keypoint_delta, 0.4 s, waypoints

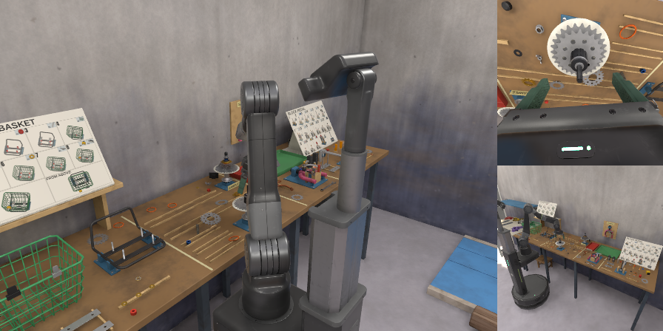R -13 632 1342, -27 95 13, -43 0 -90, 106. Base. Camera 812, 0 38 93, 100 1 0

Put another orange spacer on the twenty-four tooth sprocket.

R455485508491501496503498491 B500500500
